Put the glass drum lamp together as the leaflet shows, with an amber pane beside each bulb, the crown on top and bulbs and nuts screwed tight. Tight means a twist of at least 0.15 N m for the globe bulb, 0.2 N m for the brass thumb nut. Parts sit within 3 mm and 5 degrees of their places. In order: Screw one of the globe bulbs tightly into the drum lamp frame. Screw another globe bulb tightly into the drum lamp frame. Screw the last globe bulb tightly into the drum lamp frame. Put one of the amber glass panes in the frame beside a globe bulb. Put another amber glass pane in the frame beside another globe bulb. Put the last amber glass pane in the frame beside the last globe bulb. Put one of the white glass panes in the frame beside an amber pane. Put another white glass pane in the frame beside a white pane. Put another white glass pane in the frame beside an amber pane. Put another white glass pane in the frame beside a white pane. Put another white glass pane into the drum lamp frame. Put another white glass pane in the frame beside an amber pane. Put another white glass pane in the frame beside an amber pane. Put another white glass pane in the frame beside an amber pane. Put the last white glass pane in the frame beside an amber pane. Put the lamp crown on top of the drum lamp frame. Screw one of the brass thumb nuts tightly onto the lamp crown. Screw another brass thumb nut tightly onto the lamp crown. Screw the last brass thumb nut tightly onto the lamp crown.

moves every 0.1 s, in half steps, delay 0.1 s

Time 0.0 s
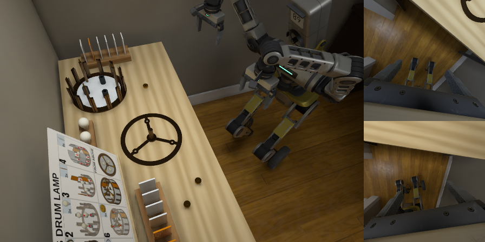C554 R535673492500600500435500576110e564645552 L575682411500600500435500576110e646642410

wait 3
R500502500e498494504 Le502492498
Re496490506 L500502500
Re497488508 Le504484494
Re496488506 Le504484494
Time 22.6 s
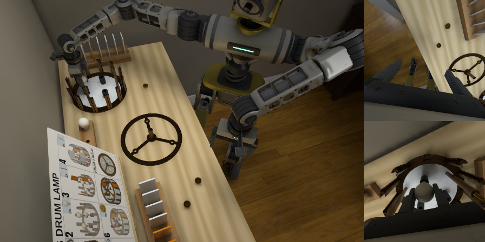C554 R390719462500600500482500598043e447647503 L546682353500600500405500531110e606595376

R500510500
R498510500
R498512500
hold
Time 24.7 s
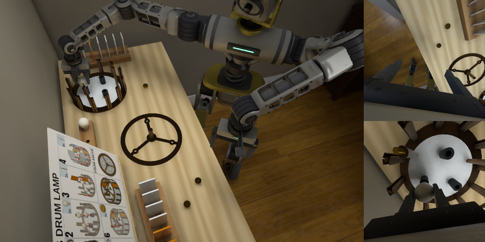C554 R390721462500600499600500505043e446646502 L546682353500600500405500531110e607596376

R500504502500606498500
R500504502500606498500
R500504502500606498500e498502496
R500504502500608496500
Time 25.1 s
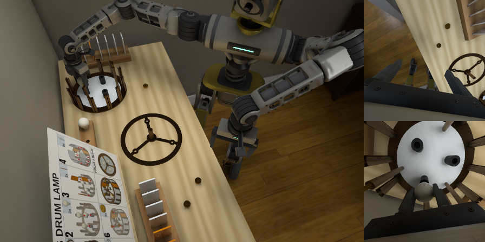C554 R390721462499600499573500432043e446646502 L546682353500600500405500531110e607596376

R500504500500608496500
R500504500498606498500e500502500
R500504500498606498500
R500504500498606498500
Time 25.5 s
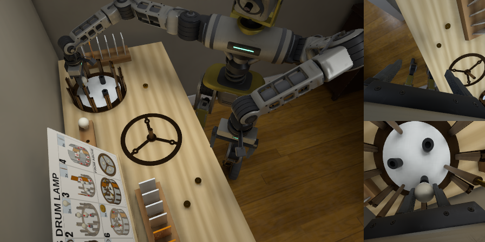C554 R390721462499600500493500400043e446646502 L546682353500600500405500531110e606596376

R500504500498606500500
R500504500498606500500e502504502
R500504500498606500500
R500504500498606500500
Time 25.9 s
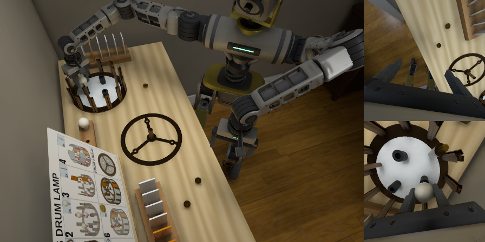C554 R390721462500600500431500428043e446646502 L546682353500600500405500531110e607595376

R500504500498606500500
R500504500498608500500e502502504
R500504500500608500500
R500504500500606500500
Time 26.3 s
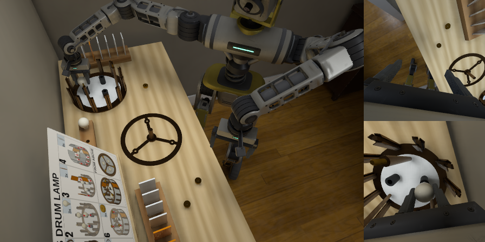C554 R390721462500600500400500499043e446645502 L546682353500600500405500531110e606596376

R500504500500598500500
R498504500500564500500e502504500
R498504500500526500510
hold
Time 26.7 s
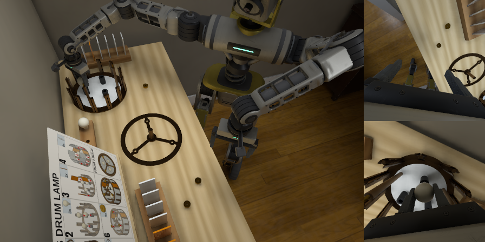C554 R390721462500600500421500561043e446645502 L546682353500600500405500531110e607596376

R498504500500496500500
R500500498500486500500
R502498500500472500500
R500498500500442500500
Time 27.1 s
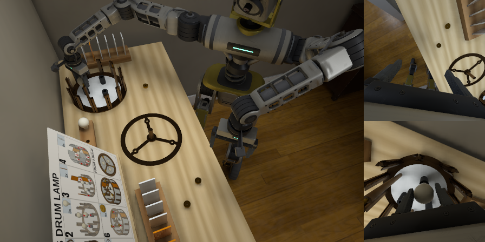C554 R389722462500600500420500560053e446646502 L546682353500600500405500531110e607596376

R500500500500414500500
R500500500498400502500
R500500500498396502500e502506502
R500500500500396500500
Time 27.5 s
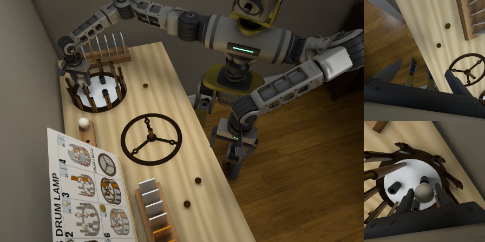C554 R390721462500600499400500507053e446645502 L546682353500600500405500531110e607596376

R500500498500398500500
R500500500500398502500
R500500500500398502500e502506502
R500500500500398500500
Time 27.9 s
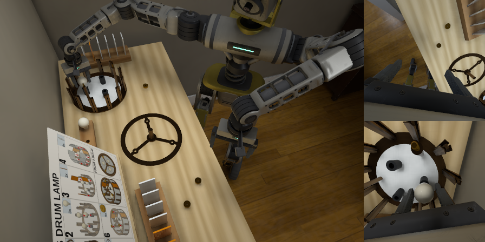C554 R390721462500600500423500436053e446645502 L546682353500600500405500531110e606595376

R500500500500396500500
R500500500500396500500
R500500500500398502500e500502502
R500500500500398502500
